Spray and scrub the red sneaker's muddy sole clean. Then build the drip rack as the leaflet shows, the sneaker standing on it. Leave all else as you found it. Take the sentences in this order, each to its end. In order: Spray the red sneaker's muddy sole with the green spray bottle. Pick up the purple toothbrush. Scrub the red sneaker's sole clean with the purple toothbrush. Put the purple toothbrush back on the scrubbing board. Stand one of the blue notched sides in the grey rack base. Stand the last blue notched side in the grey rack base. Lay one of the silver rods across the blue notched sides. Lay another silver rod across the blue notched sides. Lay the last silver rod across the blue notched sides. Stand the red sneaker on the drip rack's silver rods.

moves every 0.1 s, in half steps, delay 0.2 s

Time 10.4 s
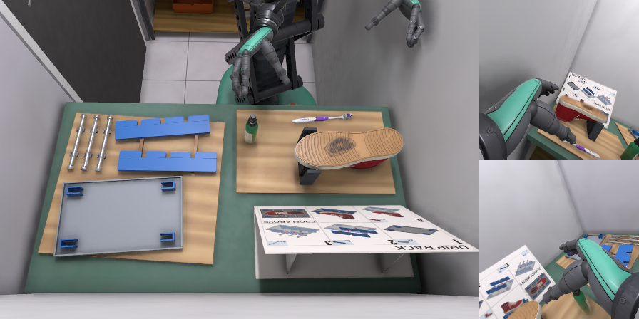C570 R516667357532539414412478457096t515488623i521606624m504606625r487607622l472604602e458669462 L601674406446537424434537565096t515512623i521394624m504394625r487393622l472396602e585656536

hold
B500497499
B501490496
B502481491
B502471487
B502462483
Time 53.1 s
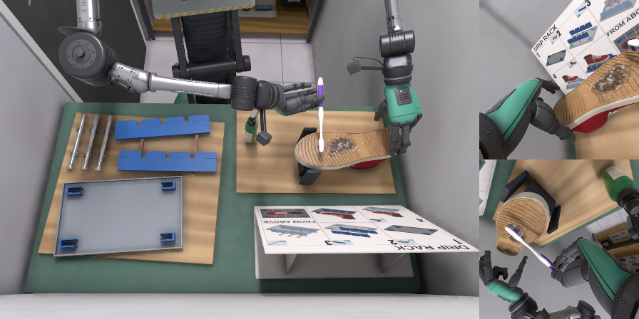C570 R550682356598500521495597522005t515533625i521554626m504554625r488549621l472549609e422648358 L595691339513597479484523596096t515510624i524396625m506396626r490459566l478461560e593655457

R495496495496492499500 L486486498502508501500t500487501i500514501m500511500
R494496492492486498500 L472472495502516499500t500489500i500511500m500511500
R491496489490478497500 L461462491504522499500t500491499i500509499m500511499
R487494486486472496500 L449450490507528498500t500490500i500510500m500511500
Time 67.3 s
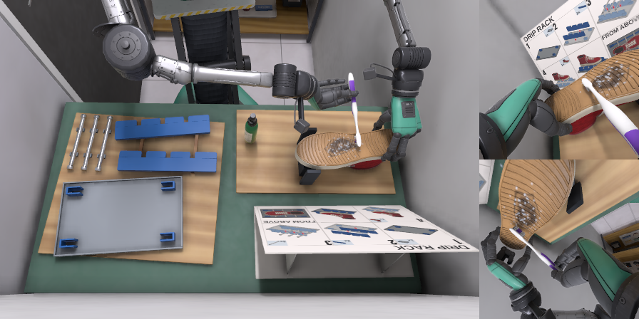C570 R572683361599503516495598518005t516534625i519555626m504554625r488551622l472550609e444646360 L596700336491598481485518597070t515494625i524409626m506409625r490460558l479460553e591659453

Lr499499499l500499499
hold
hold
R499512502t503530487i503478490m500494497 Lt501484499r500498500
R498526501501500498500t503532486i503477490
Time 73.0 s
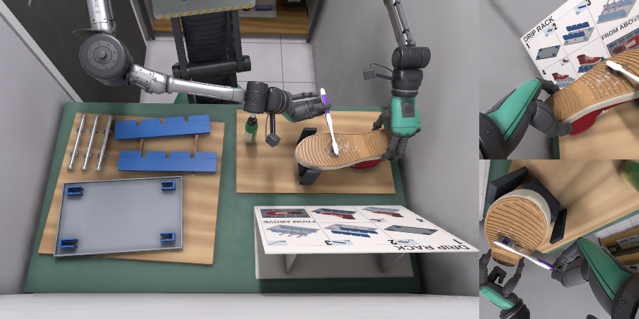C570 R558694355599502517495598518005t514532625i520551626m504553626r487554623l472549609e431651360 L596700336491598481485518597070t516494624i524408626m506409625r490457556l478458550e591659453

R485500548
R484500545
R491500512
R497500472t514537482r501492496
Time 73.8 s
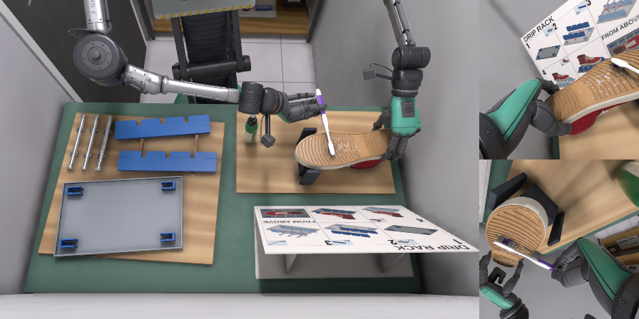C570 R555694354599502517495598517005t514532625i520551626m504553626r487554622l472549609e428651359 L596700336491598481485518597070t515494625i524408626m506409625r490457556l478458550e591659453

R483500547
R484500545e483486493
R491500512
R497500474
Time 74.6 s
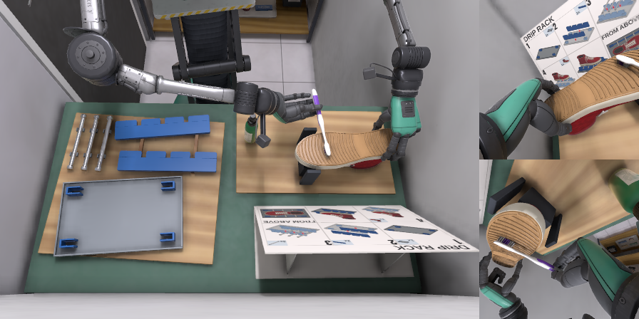C570 R552694353599502517495598517005t515532625i520551626m504553626r487554622l472549609e425650359 L596700336491598481485518597070t515494625i524409626m506409625r490457556l478458550e591659453

R498434499
R499436502t511536483i500479490r501496498
R500458500
Rt507533485i499475488 Lt502484499
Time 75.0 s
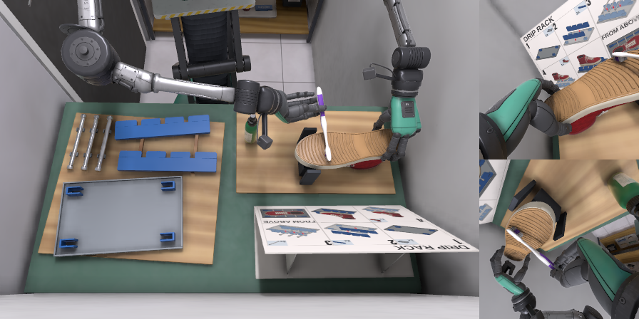C570 R552682352599502516495598518004t520535624i520555627m504553625r488549620l472549609e424644356 L595700336491598481485518597070t514494625i524409626m506409625r490457556l478458550e591659453

Rt505531485r500501500
hold
Rt502531486r500499500 Lt501488500i500505500m500506500
Lt500496500i500502500m500502500
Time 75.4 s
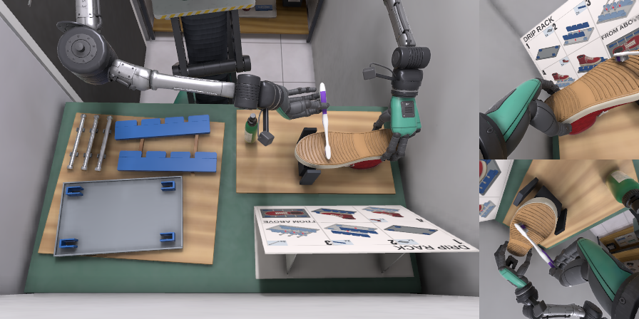C570 R552681352599502517495598518003t522536624i522556627m504552625r488549620l472549609e424643356 L595700336491598481485518597070t515494625i524409626m506409625r490457556l478458550e591659453

Lt500501500i500499500m500499500
Lt500501500i500499500m500499500
Rt501531486 Lt500501500i500498500m500498500
Lt500501500i500498500m500498500
Rt500531486 Lt500507500i500494500m500494500r500501501l500501501
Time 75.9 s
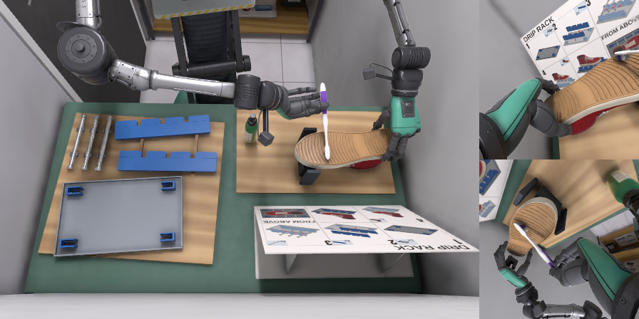C570 R552681352599502517495598518004t522535624i522556627m504552625r488549620l472549609e424643356 L595700336491598481485518597074t514496625i524407626m506407625r490457556l478458550e591659453

Lt501514499i500489499m500489500r500501502l501503503
Lr500502506l500501504
Rt499531486 Lr500501504l500501504
Li499500500l500500506
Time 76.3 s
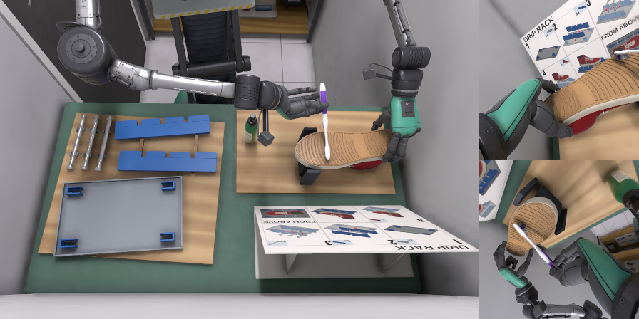C570 R552681352599502517495598518004t521535625i522556627m504552625r488549620l472549609e424643356 L595699336491598481485518597093t515507624i524397625m506399626r490458557l478460552e591659453

Lr500502503
Li500501500r500502503l501500504
Rt498531486r501498499 Lr500501503
L500498500r500500502
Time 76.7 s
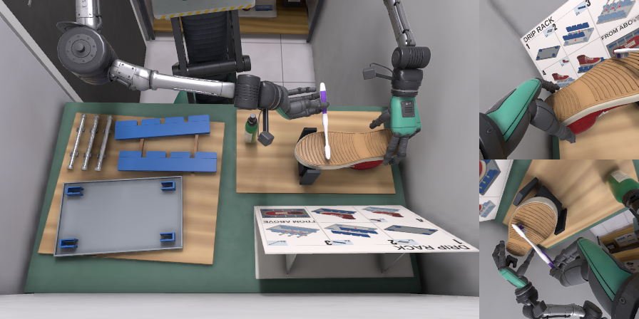C570 R552681352599502517495598518004t520535625i522556627m504553625r488549620l472549609e424643356 L595699336491598481485518597096t515511623i523396625m506396626r490461563l478461559e591659453

R500496500 L499494502
R500492500 L501486502r500499501
R499484502 L503474505r500499501
R499480502t497531486r500498499 L504464507
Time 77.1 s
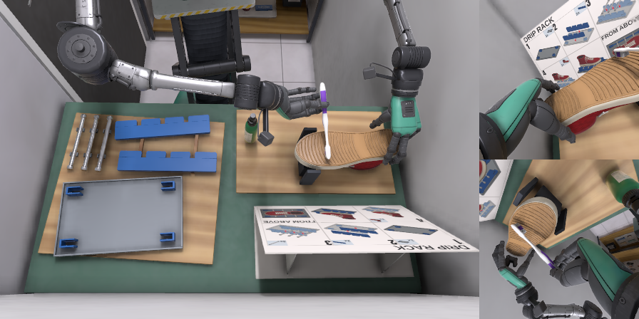C570 R552680352599502517495598518004t519535625i522556627m504553625r489550620l472549609e424643356 L595699337491598481485518597096t515511623i524396625m506396626r490461565l479461560e592659454

R500478500 L504462507r500500501
R500478500 L502464507
R500482500 L502472507
R500488500 L501480504
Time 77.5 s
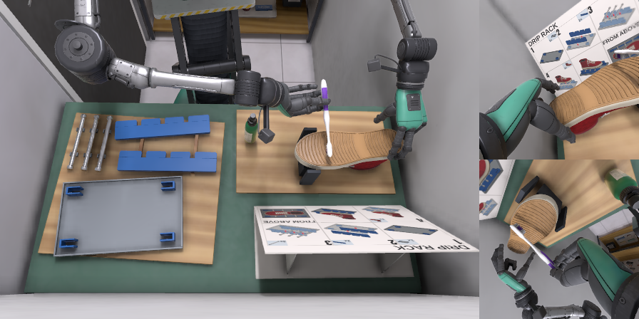C570 R552676352599502517495598518004t519535625i522555627m504553626r488550621l472549609e424641355 L596691338491598481485518597096t515511623i524396625m506396626r490460566l479461560e593655455

Rt497531486
L500496500
hold
hold
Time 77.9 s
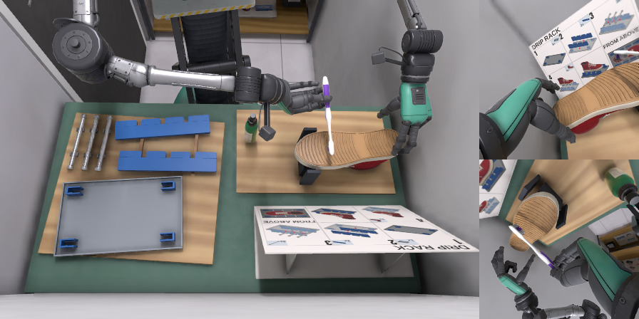C570 R552674352599502517495598518004t518535625i522555627m504553626r488551621l472549609e424640355 L596689339491598481485518597096t515511623i524396625m506396626r490460566l479461560e594654455

Rt496531486r501496498
hold
L502500501
hold
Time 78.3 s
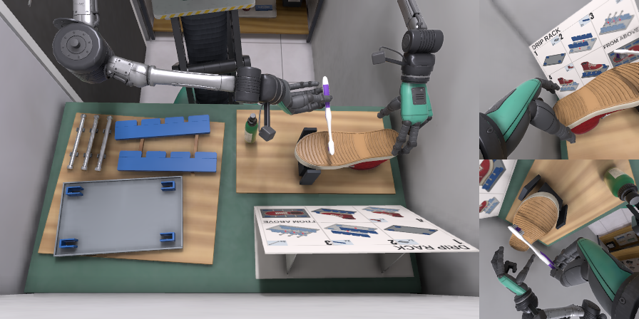C570 R552674352599502517495598518004t518535625i522555627m504553626r488551621l472549609e424640355 L596688339491598481485518597096t515511623i524396625m506396626r490460566l479461560e594654455

hold
hold
R496496499502502499500 L492494498499498502500t500495501i500508501m500505500
R490490497507502496500 L486486498496498505500t500490501i500514501m500511500
R483482493515504490500 L474474495493500511500t500488501i500514501m500511500
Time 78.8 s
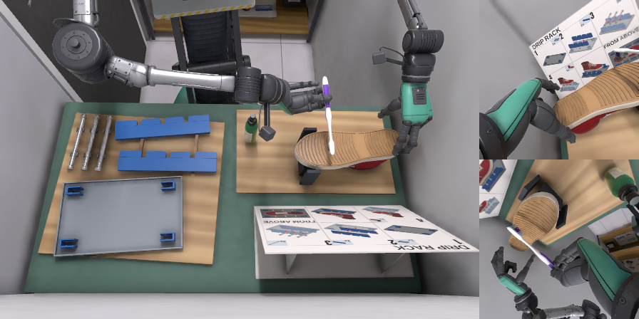C570 R552674352599502517495598519004t518534625i522555627m504553626r489551621l472549609e423640355 L597688339491598481485518597096t515511623i524396625m506396626r490460566l479461560e594654455

R478478490521506485500t495531486r500496498 L464462494489500516500t500488500i500511500m500511500
R472470488526510482500 L455452492488498520500t500490500i500511500m500512500
R468466487530510481500 L448448492488498522500t499489500i500510500m500512500
R466464487530510479500 L444444491485500523500t500489500i500511500m500512500
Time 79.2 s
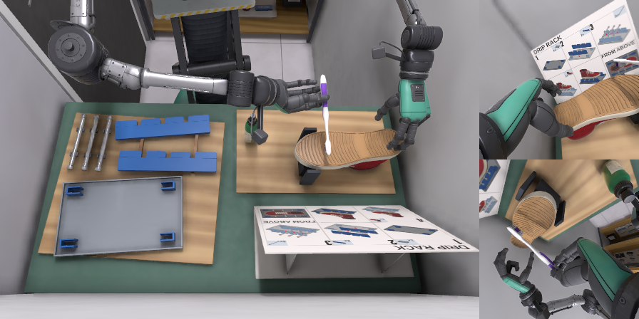C570 R548669350599490511506594532004t517534625i522555627m504553626r488551621l472549609e417645357 L589681337481595474482522596067t515495625i524414626m506411626r490460566l479461560e593656456

R467466485531510477500 L444446491485500523500t500490500i500511500m500512500
R468464487531512477500 L445444489485498523500t500491500i500505500m500505500
R468464487532512480500 L445446489485498523500t500492500i500504500m500506500
R468464487532510480500r501494497 L444446491485500523500t500497500
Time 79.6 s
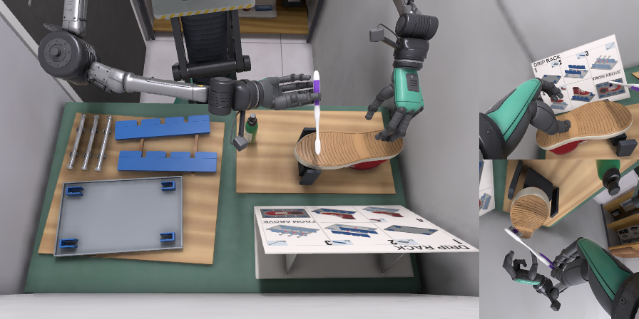C570 R541661346597474499523583552005t517534625i522554627m504553626r488552621l472549609e409652361 L577669335466587465477528593042t515483625i524427626m506425626r490460566l479461560e591660455

R468466487531510477500 L444446491485500523500t500500499m500501500
R471468486531510477500 L447450490485498523500t500496499i500503499m500503499r500500499l500500499
R473474484531510477500 L451458491487498524500t500498500i500500499m500501500r499500500l500501500
R480484482530510479500 L454476494488498520500
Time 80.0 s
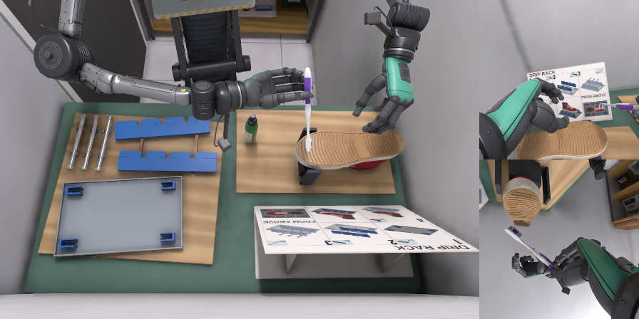C570 R534654343591462484538564567005t517534625i522554627m504553626r488551621l472549609e403659366 L565658333453576456471534590036t515480624i524429626m506427625r490460566l479461560e588664453

R485496479532512480500 L458492495489496516500i500499500r500500501
R490508477532510480500 L464506496490494514500
R493518473532510480500 L468516497492494514500
R495520472532510480500 L468524497492492512500l500499500
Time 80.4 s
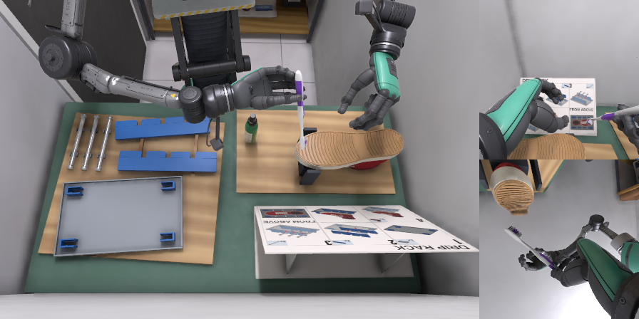C570 R530652339584456469550544575005t517534625i522554627m504553626r488551621l472549609e402668373 L557654331446567450465536586034t515478625i524429625m506429626r490460566l479461560e583670452

R495520472532512480500 L468524497492492512500
R495520472532512480500t495531486i497475487 L468524497492494512500
R495520472532510480500 L469524498493494511500
R495520472532510480500 L469524498493492511500
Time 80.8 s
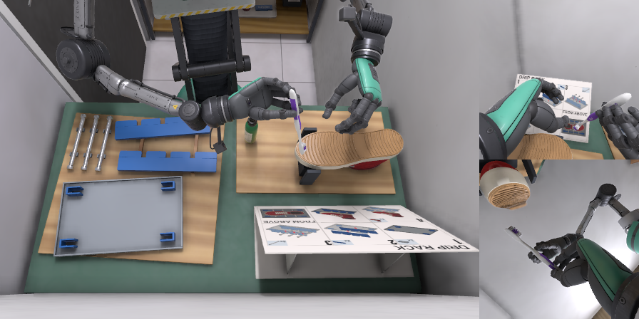C570 R529656332575453452560517578005t517534625i522554627m504553626r488551621l472549609e407677381 L550659331442559443457537582034t515478625i524429625m506429626r490460566l478461560e575677454

R495518472532510482500 L468524497493492511500
R496516476529510483500 L472522497493494511500
R498514479525508486500 L476518498494496509500
R498510485518506488500 L482512497496496507500
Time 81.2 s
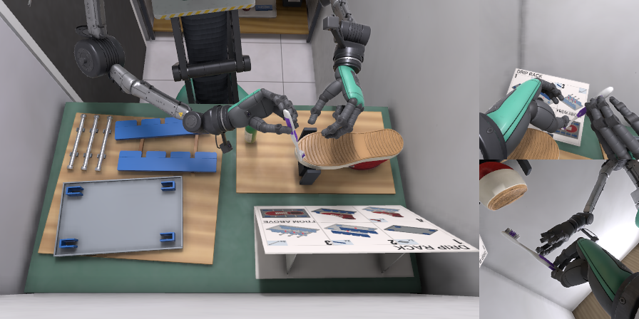C570 R527660325565457437566491574005t515533625i521553626m504553625r488552621l472549609e413683388 L544663330441551437450537578034t515478625i524429625m506429626r490460566l478461560e565684456

R499506489510504492500 L488508499
R499502496505504497500 L496504501498498501500
hold
R499498502500500500500t497533486i498477489m500496498
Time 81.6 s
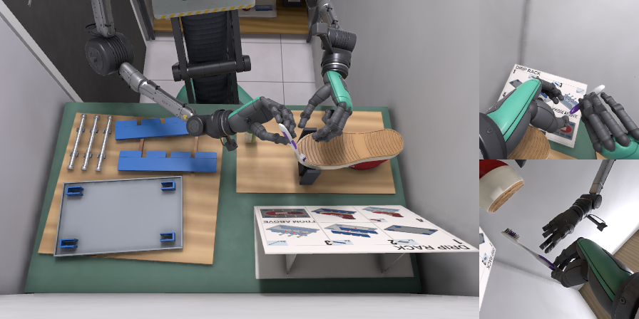C570 R527662322559460430568477570005t515533625i521553626m504553625r488552621l472549609e416685392 L541665329441547435446537576034t515478625i524429625m506429626r490460566l478461560e560686457

L500498500
Lt500496500i500502501m500503500
L497500497499500504500t500494500i500504501m500506500
L493502494496500507500i500504500
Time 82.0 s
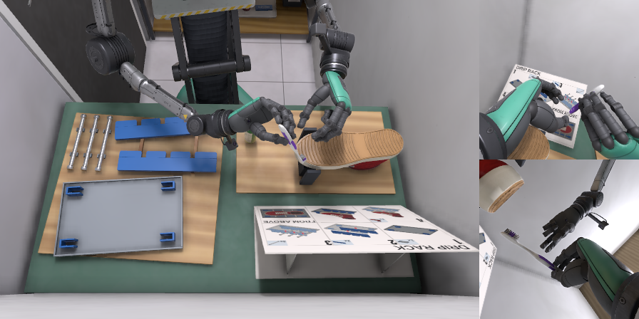C570 R527662322559460429568477570005t515532625i521552626m504553625r488552621l472549609e415685392 L541666329441546434446538575033t515477625i524429625m506429626r490460566l478461560e560686457

R500500500 L488506491492500512500t500498499i500502499m500501499
L483508487489500518500t500494499i500505499m500503499r500499499l500500499
L476510483487498519500t500498500i500502500m500502500r500499500l501500500
L473510478487498519500t500497500i500501500m500502500r500500499
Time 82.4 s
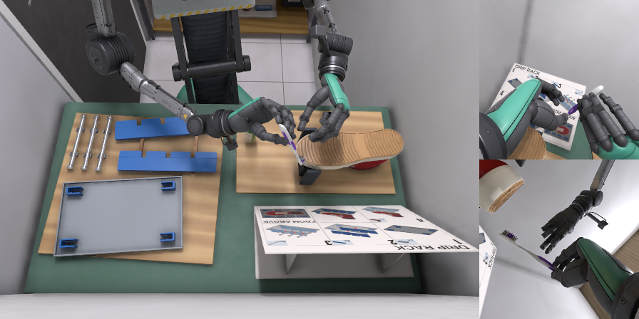C570 R527662322559460429568477570005t515532625i521552626m504553625r488552621l472549609e416685392 L539666328438540432443537574024t515472624i524433625m506433625r490460566l478461560e557687457

Rt499534485i497478489r501493496 L475510479490500514500t501491498i499504499m500505499r500500498l500500498
L479508480495500509500t500501500i500501500m501500500r499500500l500501500
L485506486m500499500r500500501
L489502489l500500501
